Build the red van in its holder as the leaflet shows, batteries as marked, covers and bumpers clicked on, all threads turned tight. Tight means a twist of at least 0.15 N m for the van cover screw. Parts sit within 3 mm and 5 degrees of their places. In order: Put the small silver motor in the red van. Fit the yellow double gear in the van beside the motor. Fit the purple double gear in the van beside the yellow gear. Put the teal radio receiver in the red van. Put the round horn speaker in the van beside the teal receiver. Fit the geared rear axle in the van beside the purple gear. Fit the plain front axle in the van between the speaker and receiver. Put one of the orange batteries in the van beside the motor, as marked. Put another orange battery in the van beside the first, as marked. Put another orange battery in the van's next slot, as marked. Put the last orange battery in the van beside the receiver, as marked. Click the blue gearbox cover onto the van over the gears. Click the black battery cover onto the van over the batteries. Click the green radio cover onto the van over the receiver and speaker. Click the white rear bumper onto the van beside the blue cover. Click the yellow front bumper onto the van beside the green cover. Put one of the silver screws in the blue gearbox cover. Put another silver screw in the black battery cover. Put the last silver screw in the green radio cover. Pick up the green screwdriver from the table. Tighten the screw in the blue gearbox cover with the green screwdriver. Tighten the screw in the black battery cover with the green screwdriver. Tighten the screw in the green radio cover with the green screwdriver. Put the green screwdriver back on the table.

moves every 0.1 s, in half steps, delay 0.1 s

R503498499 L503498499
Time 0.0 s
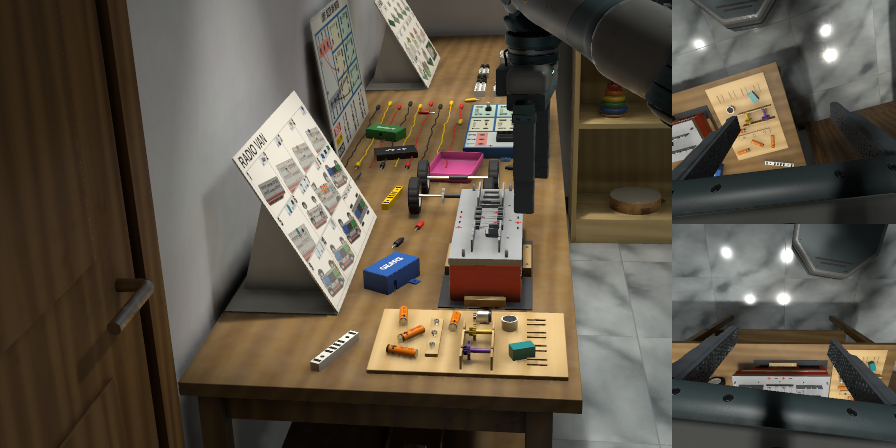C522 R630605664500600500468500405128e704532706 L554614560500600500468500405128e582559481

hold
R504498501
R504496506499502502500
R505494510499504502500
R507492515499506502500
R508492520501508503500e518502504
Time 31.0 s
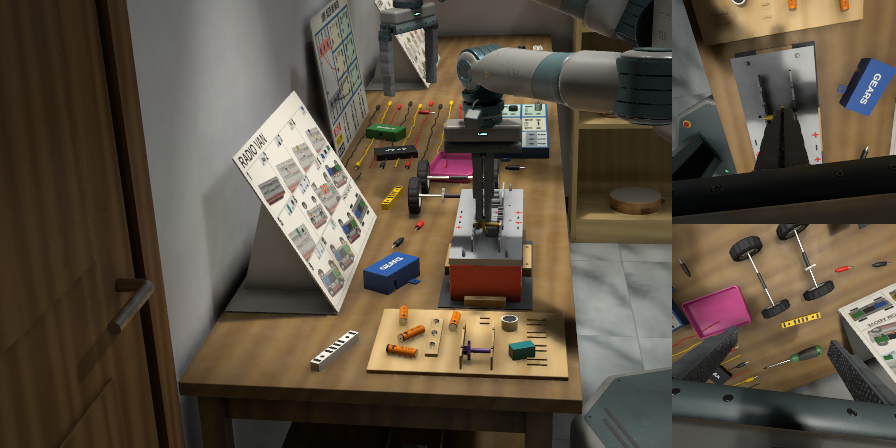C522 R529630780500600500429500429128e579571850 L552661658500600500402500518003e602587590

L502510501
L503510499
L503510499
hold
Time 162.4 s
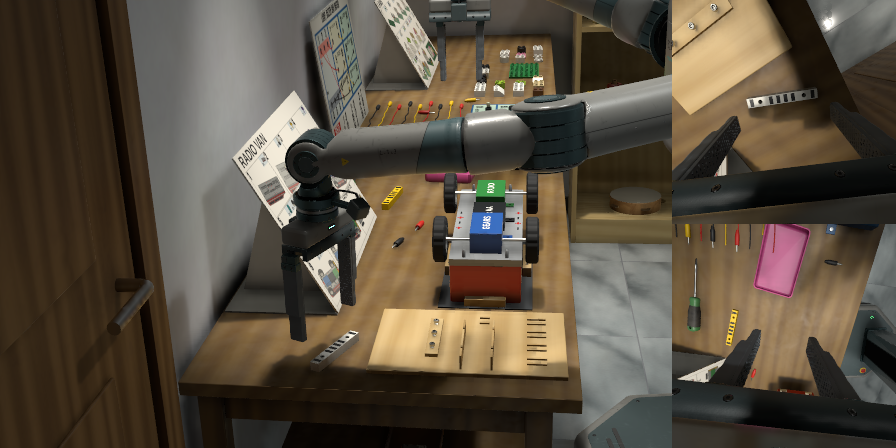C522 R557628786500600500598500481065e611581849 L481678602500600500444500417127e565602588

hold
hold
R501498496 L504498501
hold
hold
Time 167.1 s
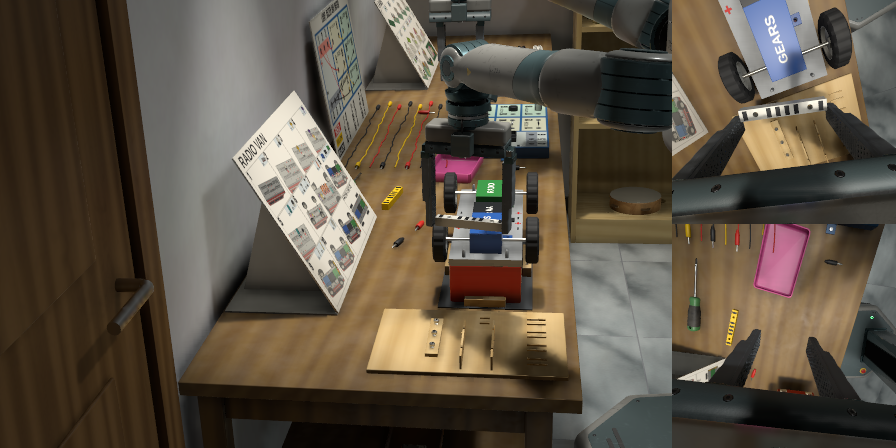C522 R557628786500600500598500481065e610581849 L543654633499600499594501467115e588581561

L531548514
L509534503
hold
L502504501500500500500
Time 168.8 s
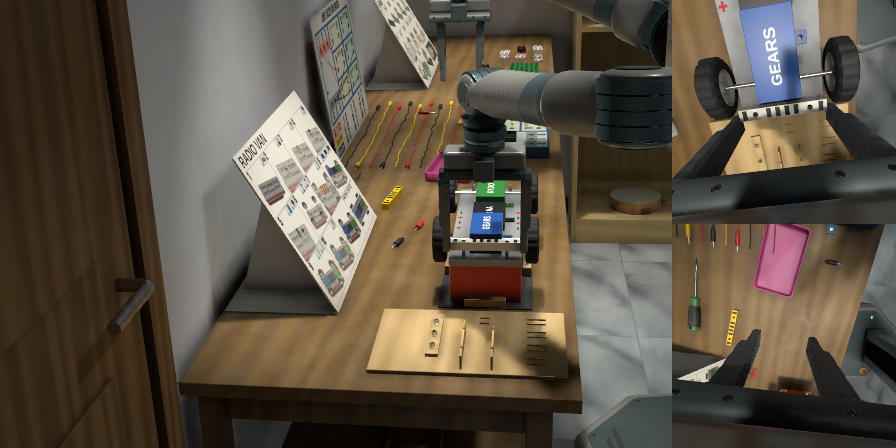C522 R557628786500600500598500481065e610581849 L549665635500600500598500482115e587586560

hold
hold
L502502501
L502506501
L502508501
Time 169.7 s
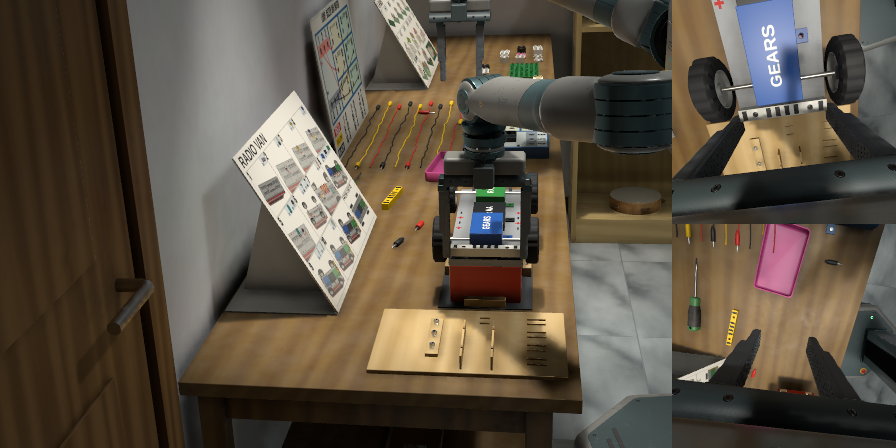C522 R557628786500600500598500481065e610581849 L549668635500600500598500482115e587588560

L503510499
L503512499
L503516499e493504506
Le493504506
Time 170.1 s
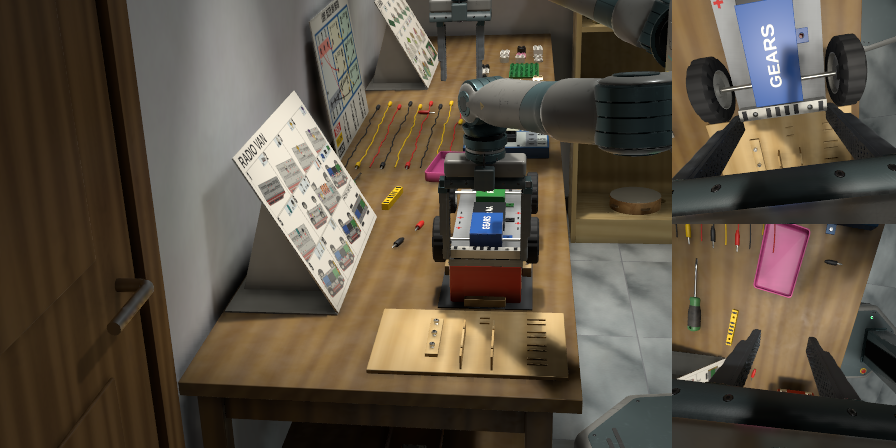C522 R558628786500600500598500481065e610581849 L549668635499600500598501482115e587588560

L503516499
L501500498500500500500
hold
hold
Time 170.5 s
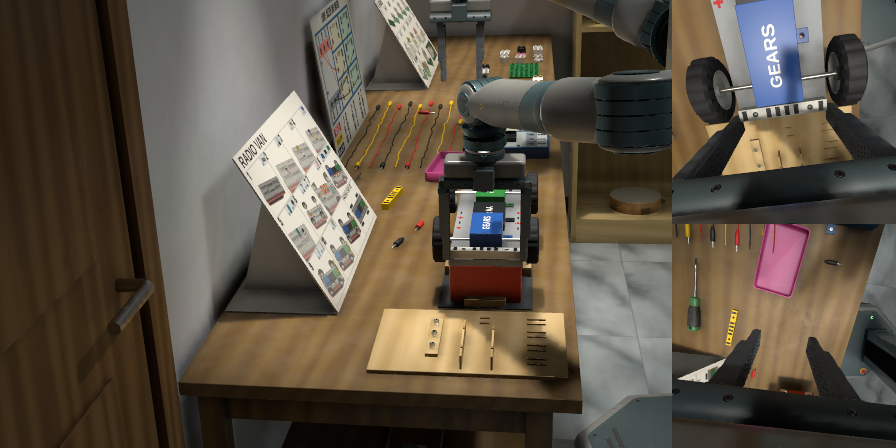C522 R557628786500600500598500481065e610581849 L549669635500600500598500482115e587588560

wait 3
L503496499
L503494499
L503492499
hold
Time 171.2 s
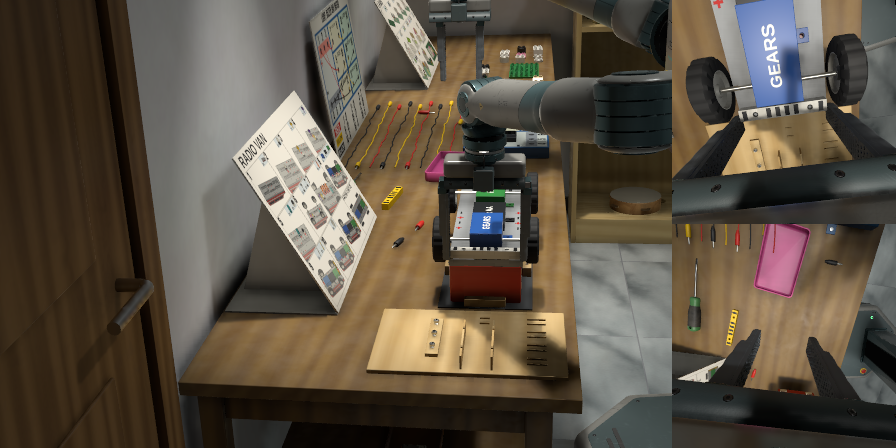C522 R557628786500600500598500481065e610581849 L549669635500600500598500482115e587588560

hold
hold
L501494498500500500500
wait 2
L503498499
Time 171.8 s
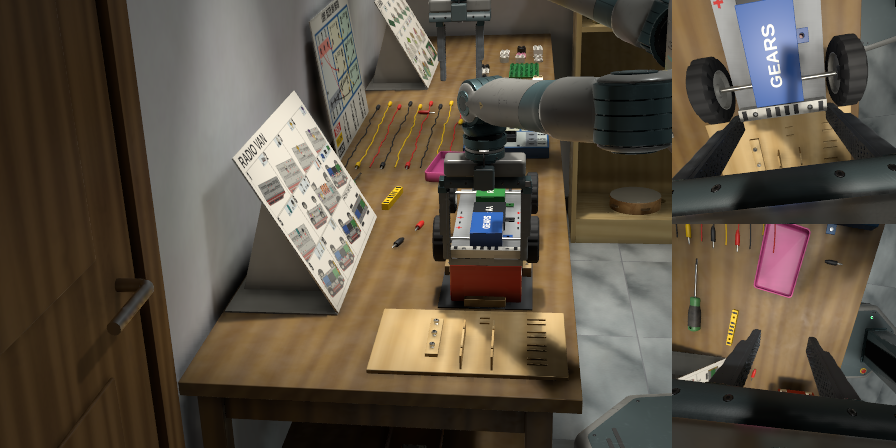C522 R557628786500600500598500481065e610581849 L549668635500600500598500482115e587588560

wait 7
R483514494500482500500 L503498499500500500510
R464532487500462500512 L503498499500500500509
R439556480500438500500
R424572476500422500536
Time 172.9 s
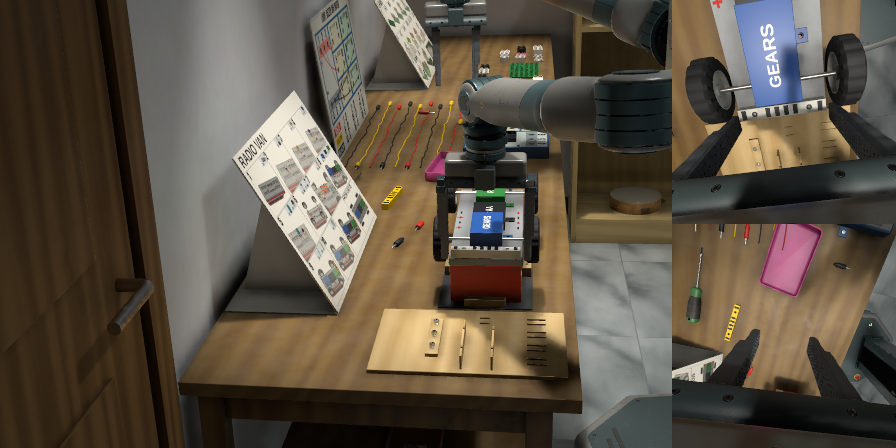C522 R554631784500600500600500494077e608582848 L549668635500600500598500482124e587588560

R414584474500412500500e435534461
R410588473499408502521e438534460 L502494501
R410590473499408502500 L501472498
R412592474499408502504 L503446491
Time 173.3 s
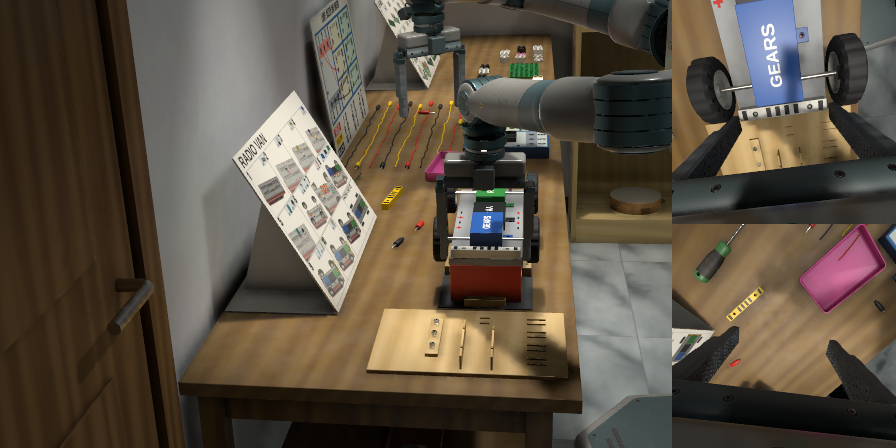C522 R539646780501600500590499544124e598587842 L549668635500600500598500482124e587588560

R415594475499412502500 L507420469
R417596476499416502500 L513406441
R427598477499426504500 L516400416
R439598480500436504500e456546458 L520404401
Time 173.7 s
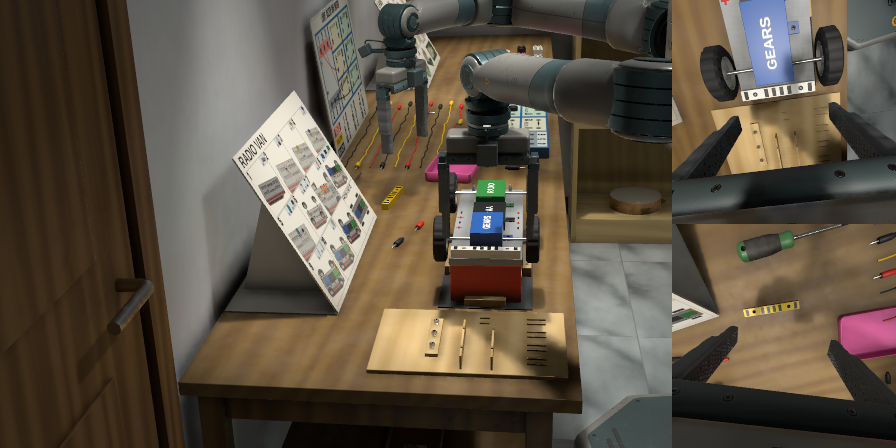C522 R524662776502600500555499583128e588595834 L550655629499600500598501482124e592583557

R462586488500458504500e474536473 L523410393
R481568495 L523414391e579486455
R494540500 L522418389e575494459
L521422392e568494466
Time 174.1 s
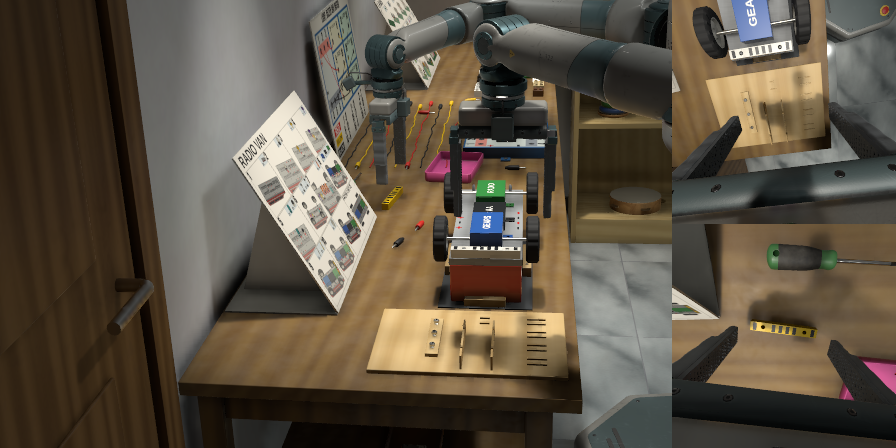C522 R517677774501600500534499594128e582601829 L553639610500600501598501482124e606580547

L520436407
L514450426
R502498501500500500500 L510470455
hold
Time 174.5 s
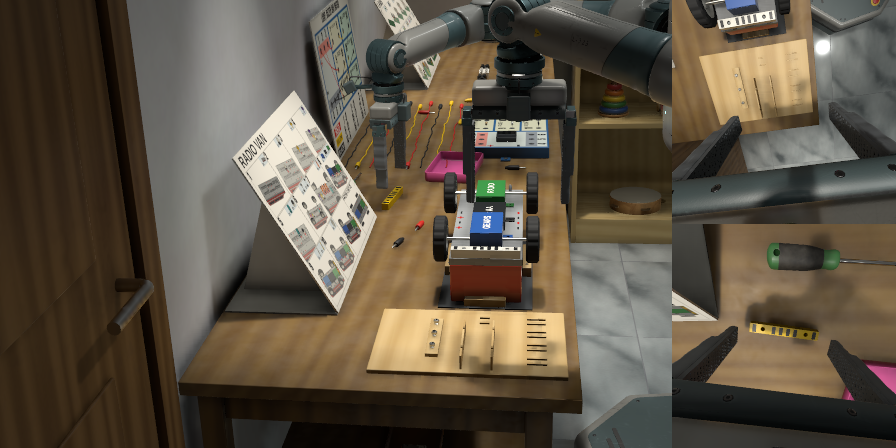C522 R517678774500600500534500594128e582602828 L555629595500600501598501482124e618580541

hold
hold
hold
hold
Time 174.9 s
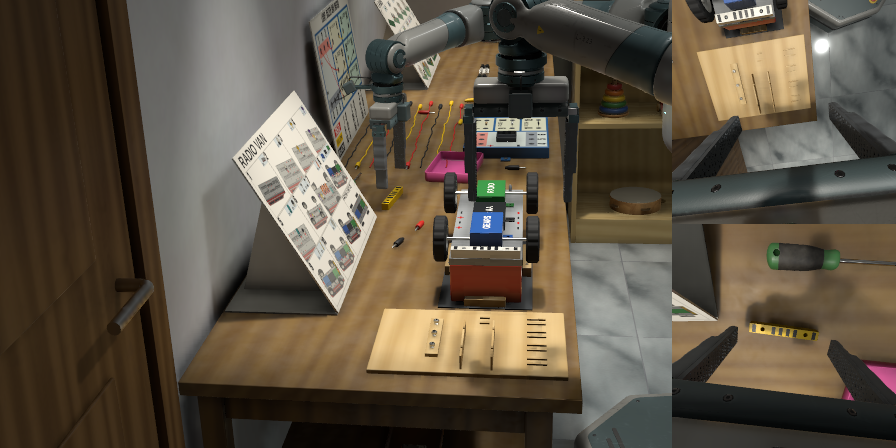C522 R517678774500600500534499594128e582602828 L556628593500600500598500482124e619580540

hold
R501498503
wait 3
R501514503
R501532503
R501550503
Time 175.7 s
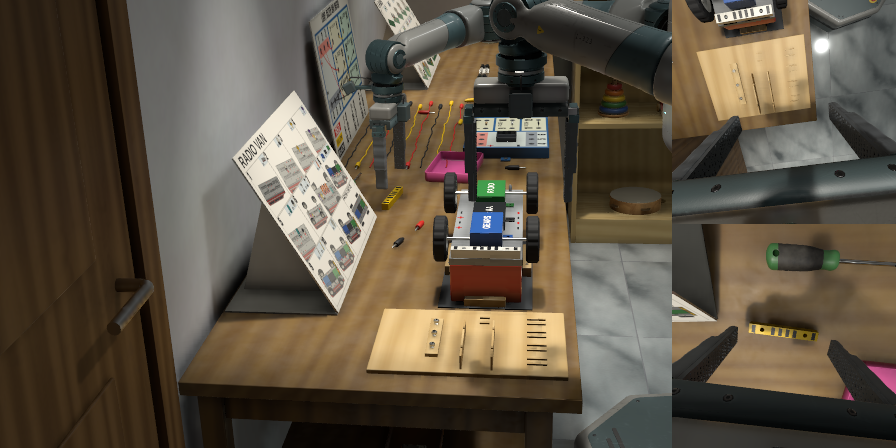C522 R517679774500600500534499594128e582602828 L556628593500600500598500482124e619580540

R500556500499498502500
R502550501
R502538501
R502522501
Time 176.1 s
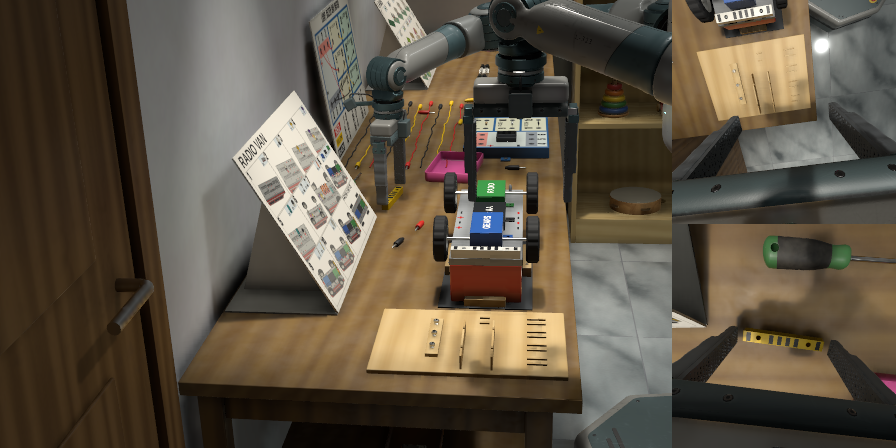C522 R517688774500600500533500594128e582607828 L555628593500600500598500482124e619580540

R502510501
hold
hold
R502498501500500500460
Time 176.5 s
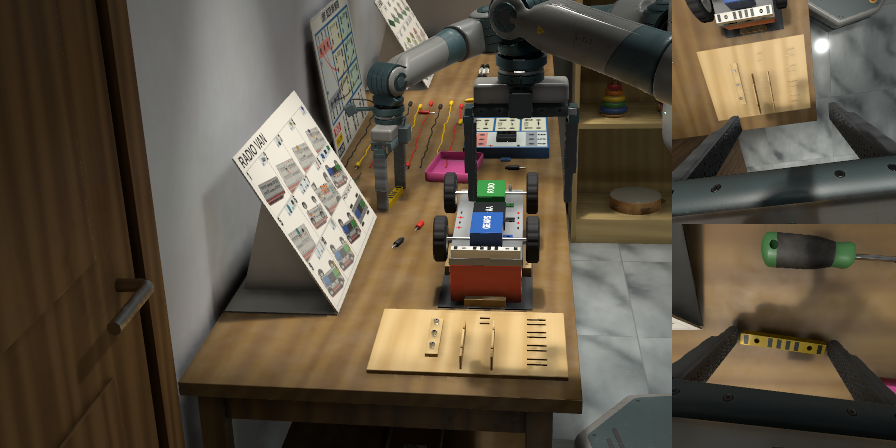C522 R517690774500600500533500594128e582609828 L556628593500600500598500482124e619580540

R502498501500500500460
R502498501500500500460
R502498501500500500490
R502498501500500500490
R502498501500500500490
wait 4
R503472497500498500500
R509446493500494500500
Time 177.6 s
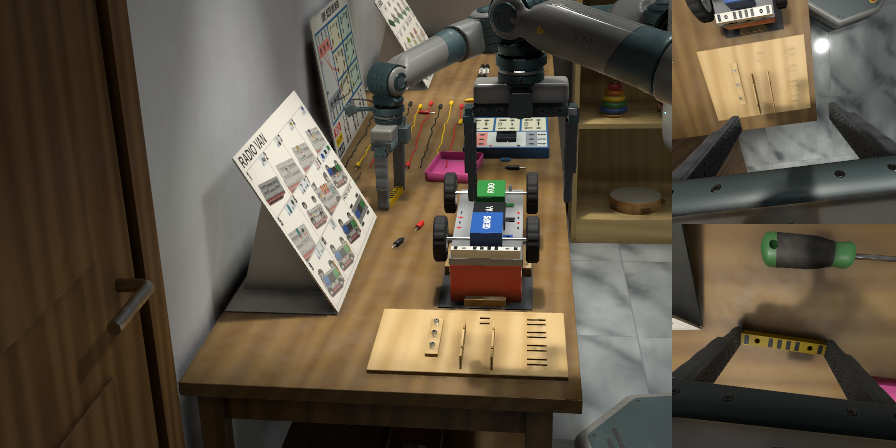C522 R517690774500600500533500594115e582609828 L556628593500600500598500482124e619580540

R524416475500478500500
R544404457498460499500
R560404437498442499500e495454496 Le495500502
R570412426499430497500e490454488
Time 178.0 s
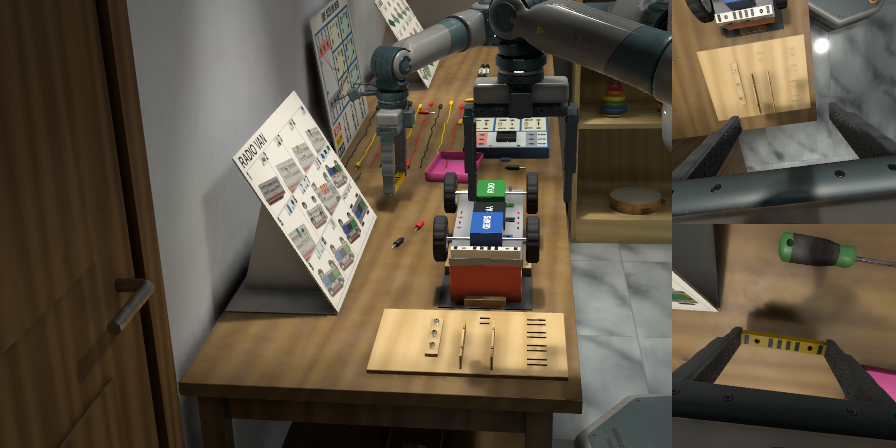C522 R520679771499600500523500597115e582604829 L556628593500600500598500482124e619580540

R577422418501422498500
R581432413501416498500
R585438408501414498500
R589446405499412497500
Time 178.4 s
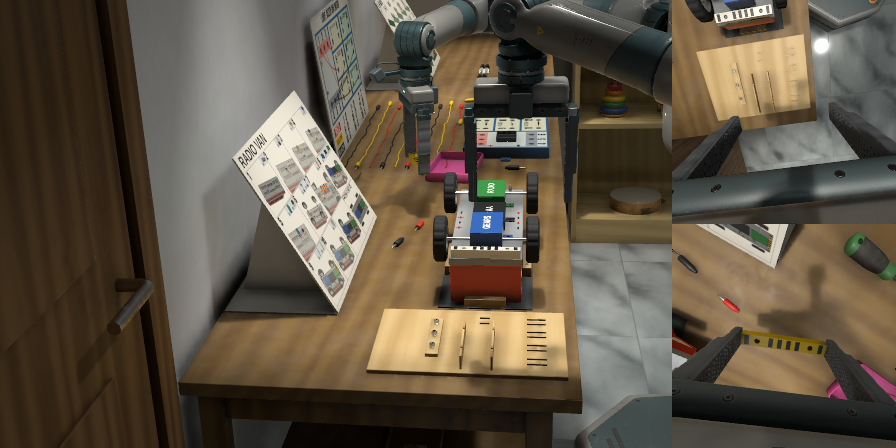C522 R530666759499600500485500599115e581596827 L556628593500600500598500482124e619581540

R589452403499410497500e467474456
R591458404499408497500e463474446
R592466402501406498500e458476435
R592476402501408498500e456486430
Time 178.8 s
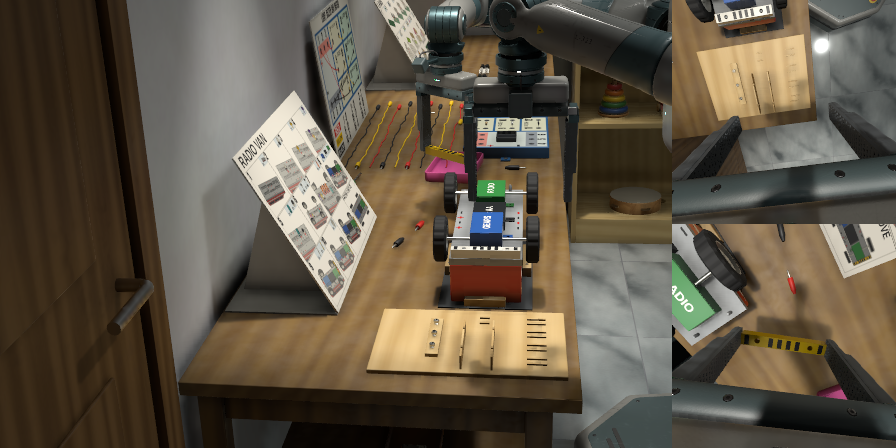C522 R547656740500600500432500573115e576592820 L555628593500600500598500482124e619580540

R585498408501414498500e455502426
R575520419499424497500e460512430
R552540447499450497500
R527546474
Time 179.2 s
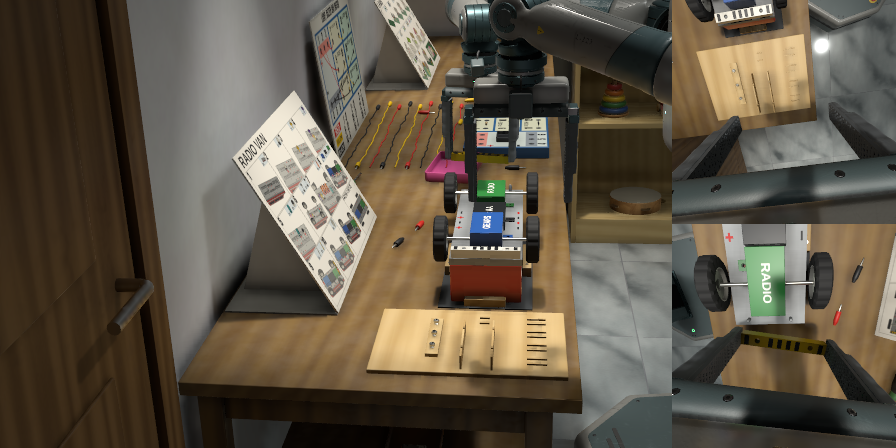C522 R561655724500600501404499529115e568590808 L556628593500600500598500482124e619580540

R510536495498492499500
hold
hold
hold
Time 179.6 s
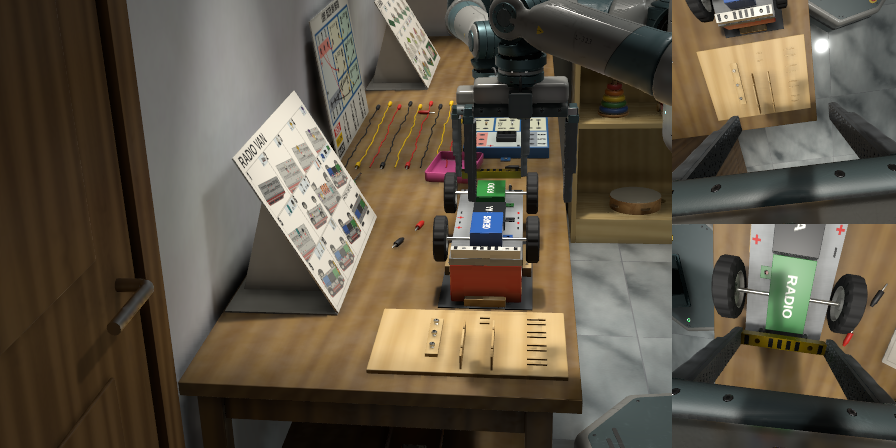C522 R564662720500600500402500518115e566594805 L555628593500600500598500482124e619580540

hold
R502500501
R503504499
R503506497499500502500
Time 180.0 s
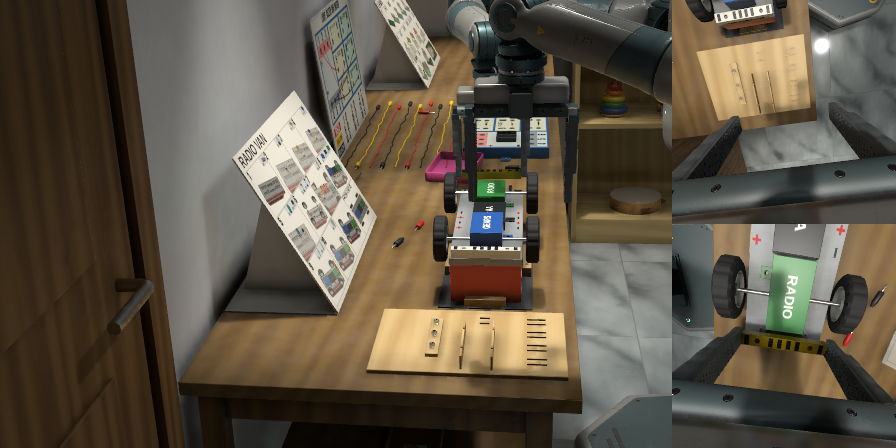C522 R564662720500600500402500518115e566594805 L556628593500600500598500482124e619580540

R504508500
R504510501
R503510503
R501510503
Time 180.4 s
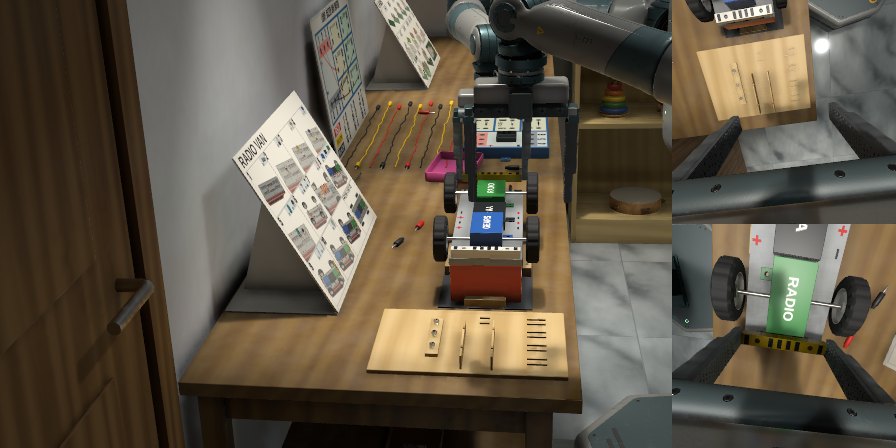C522 R564663720500600500402500518115e566595805 L556628593500600500598500482124e619580540

R502510501
R502508501
hold
hold
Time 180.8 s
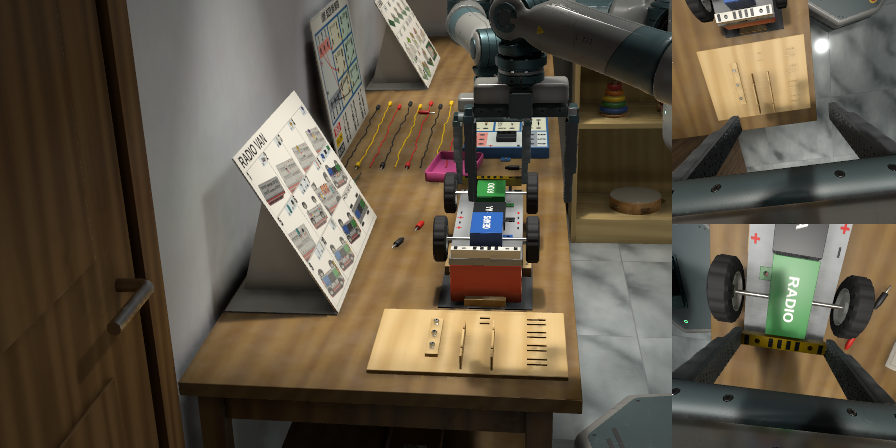C522 R564665720500600500402500518115e566597805 L556628593500600500598500482124e619580540

hold
R501500503
hold
R501500503
R501500503
hold
R501500503
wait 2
R501502503
R501506503
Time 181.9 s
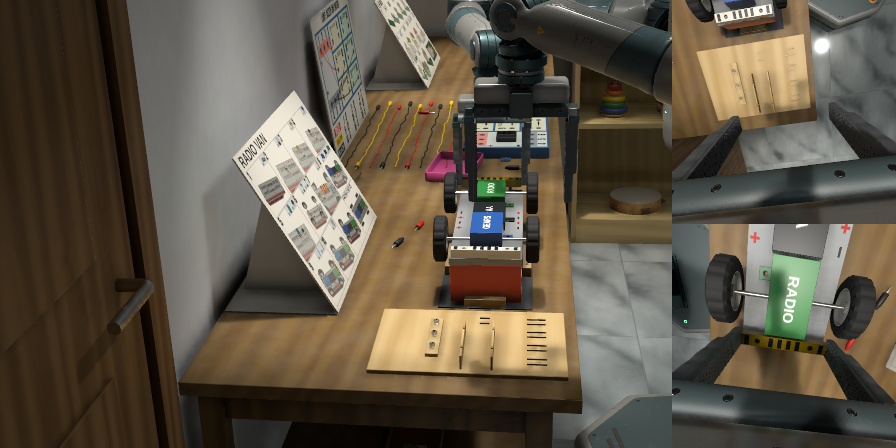C522 R564666720500600500402500518115e566597805 L556628593500600500598500482124e619580540

R501510503
R501512503
R500512504
R500510504
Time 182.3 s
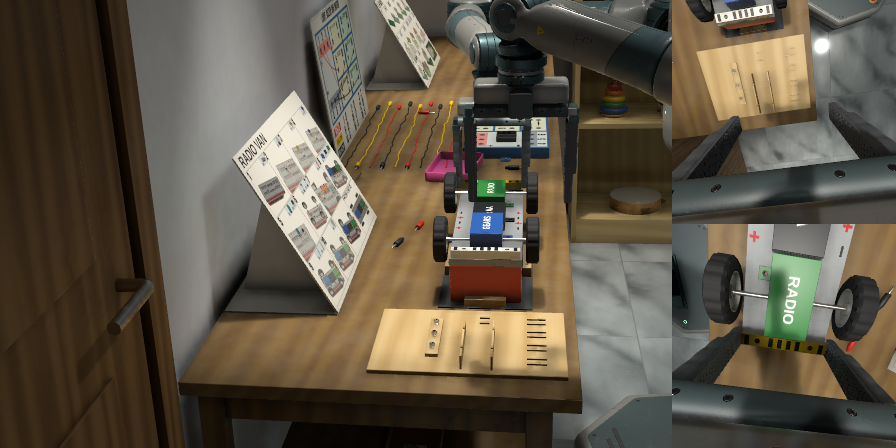C522 R564667720500600500402500518115e566598805 L556628593500600500598500482124e619580540

R500510504
R501510503
R503514503
R501518503
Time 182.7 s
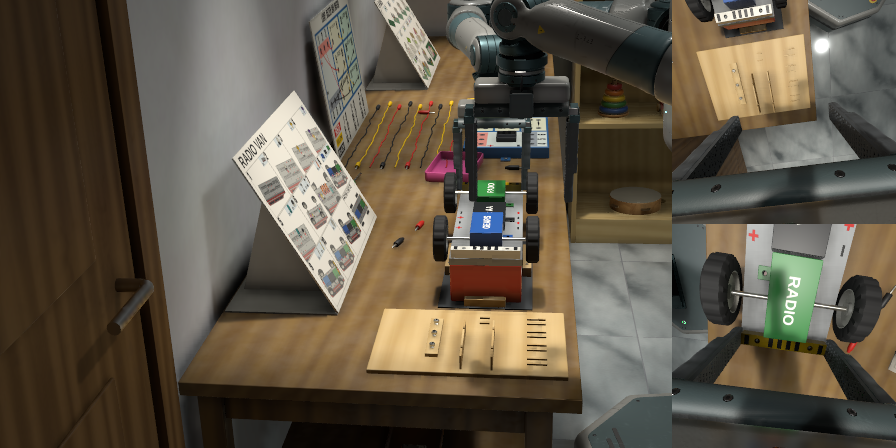C522 R564668720500600500402500518115e566599805 L556628593500600500598500482124e619580540

R501518503
hold
R500498500
hold
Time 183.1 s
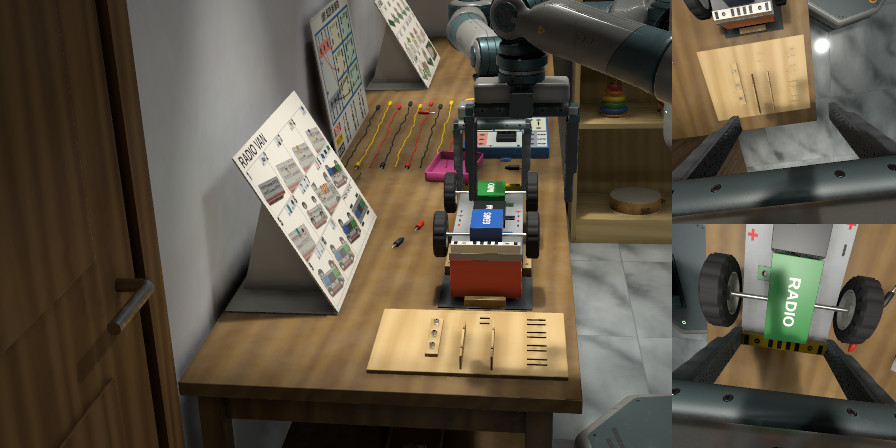C522 R564669720500600500402500518115e566600806 L556628593500600500598500482124e619580540

R500498500
hold
hold
hold
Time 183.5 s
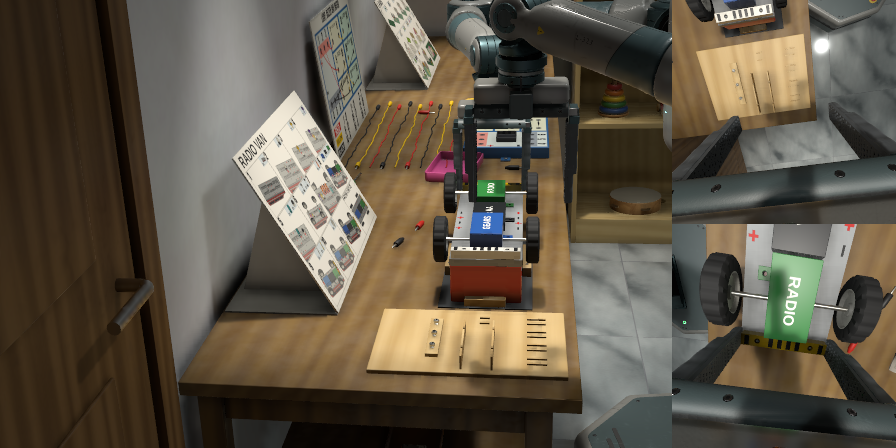C522 R564668720500600500402500518115e566599805 L556628593500600500598500482124e619580540

R500498504
R501494503
hold
hold
hold
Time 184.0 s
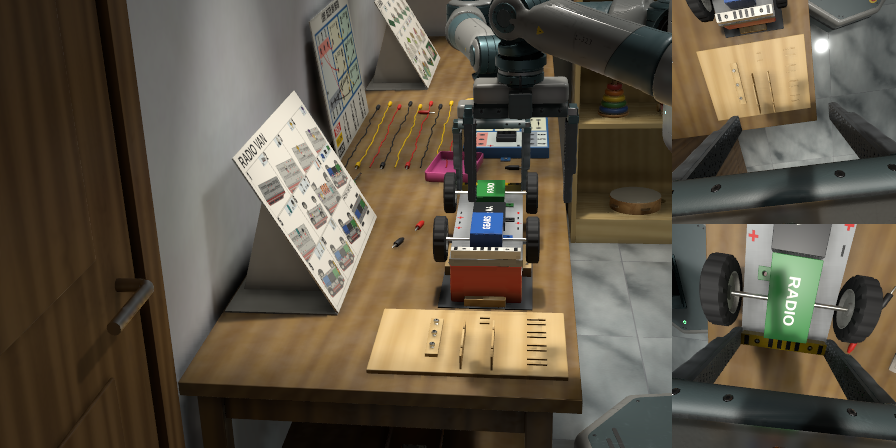C522 R564668720500600500402500518115e566599805 L555628593500600500598500482124e619580540

hold
hold
R502498501
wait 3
R501498503500500500510 L486518514500516500500
R501498503500500500509 L468540529500536500468
L449568545500558500500
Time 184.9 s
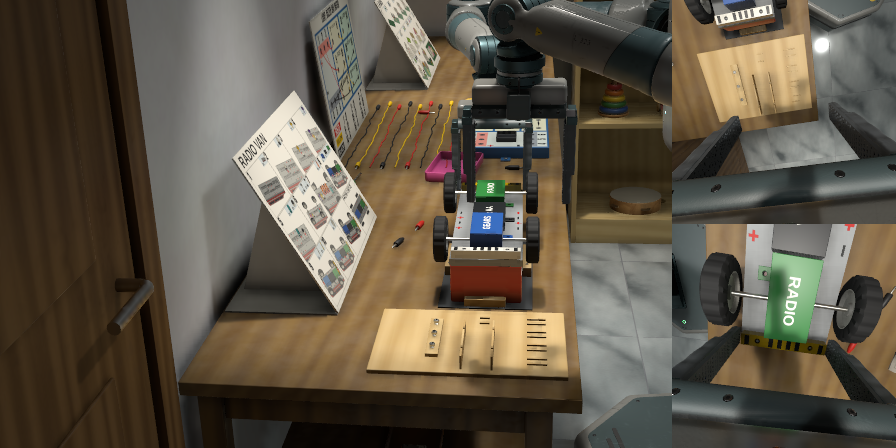C522 R564668720500600500402500518125e566599805 L554629594500600500597500477121e619580540

L435586555500570500460
L428596561500578500460
R504494501 L426600562499580502460e418524544
R503474503 L428604561499580502470e419530547
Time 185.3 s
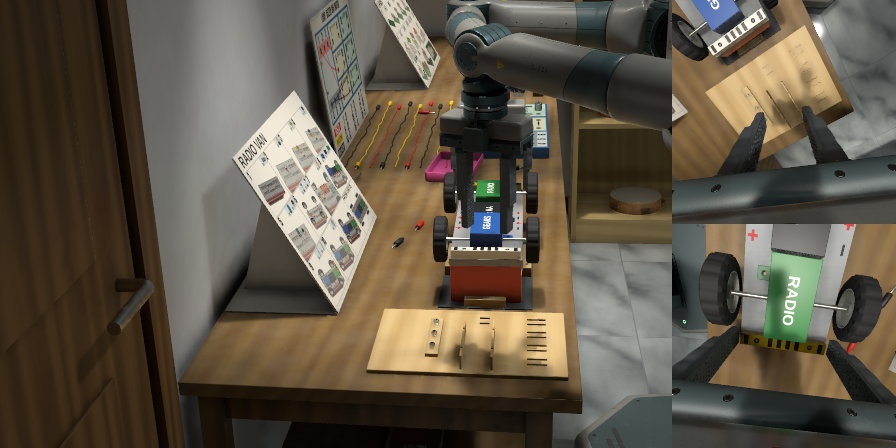C522 R564668720500600500402500518124e566599805 L543644603501600500580499440037e607583545

R502448511500506500500 L432606558501576503500e422536548
R499428538500520500500 L437608554501570503500e426540549
R496418567500538500500 L445608546501560503500
R491418593500552500500 L462594533499542502500
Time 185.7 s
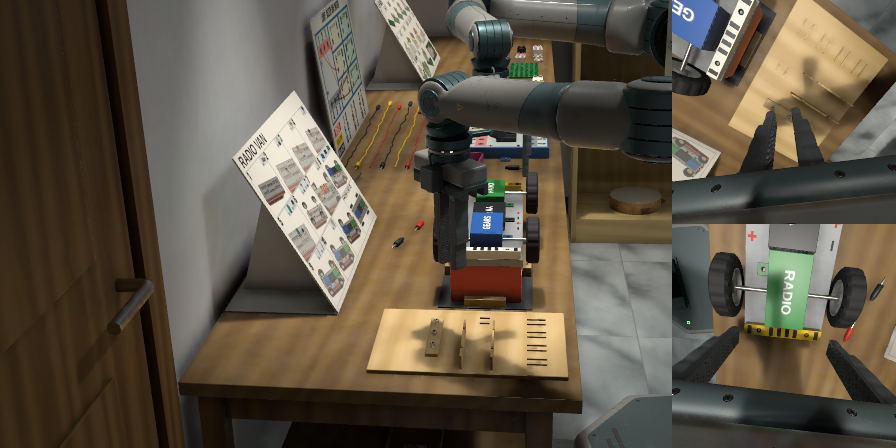C522 R564660723500600500403500524124e567594807 L531663613501600500546500411022e594588554

R490424607500562500500 L480572518
R489432615500566500500 L495542507
R490436618500568500500 L499520502501502503500
R490440620500570500500e586472591 L502504501
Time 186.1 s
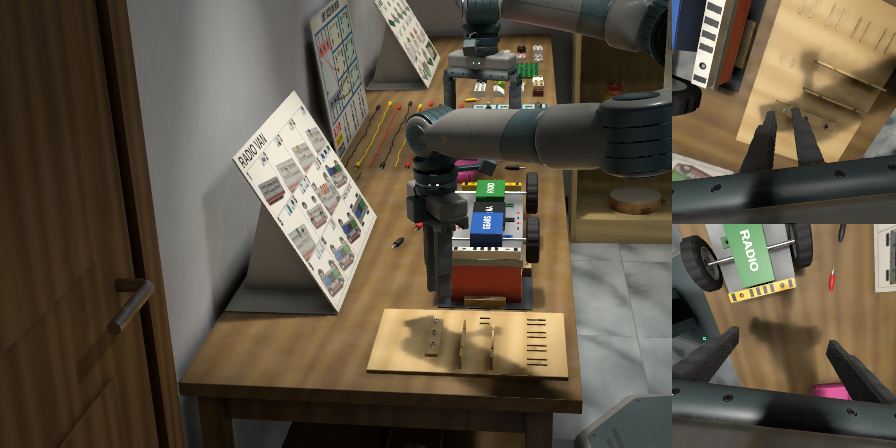C522 R562647741500600500418500557124e578587822 L528675616501600500534499406022e588595558

R489442622500570500500
R488446624501572498500
R488446624503572499500
R486450623503572499500
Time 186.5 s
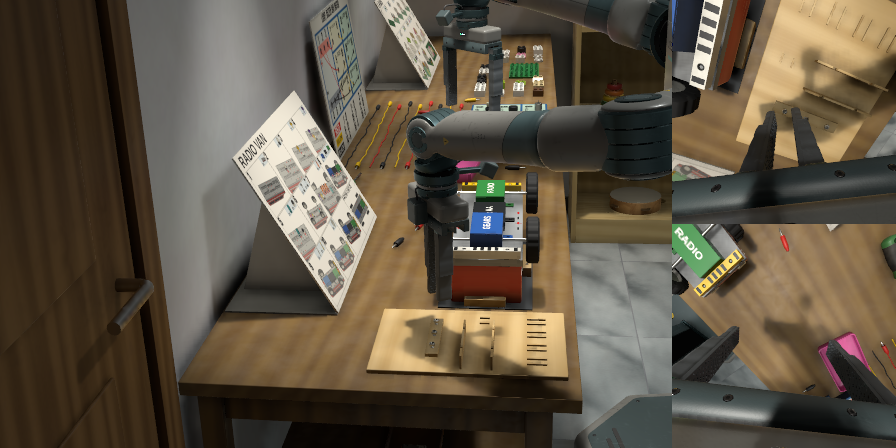C522 R560637762500600499449501586124e593583838 L528676616500600500533500406022e589595558

R488452617502568501500
R490460601502558501500e560494539
R494468579502546501500
R497482548502528501500
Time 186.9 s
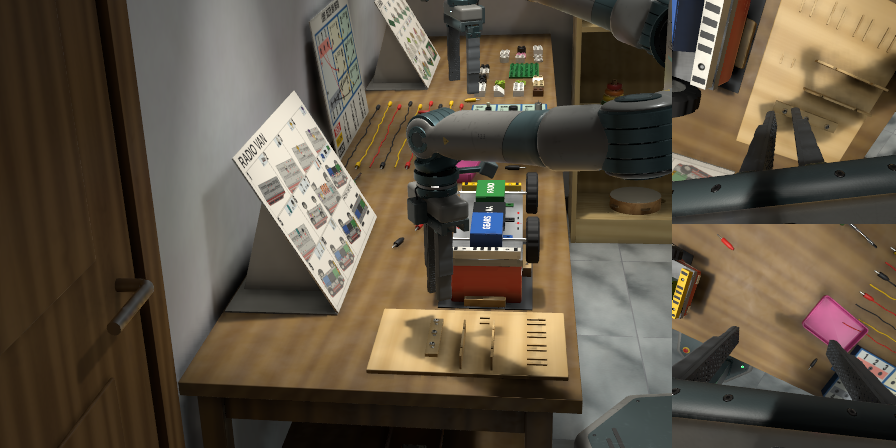C522 R558630782500600499486501599124e607583847 L528675616500600500533500406022e589595558

hold
hold
hold
hold
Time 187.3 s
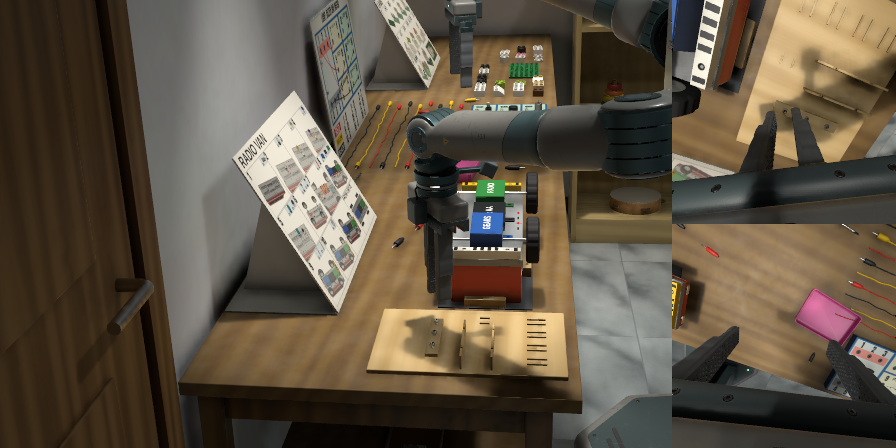C522 R557628786500600500495500600124e610583849 L528676616500600500533500406022e588595558

hold
R502498501
L503506499
L501520498
L501538498499498502500
L500550500
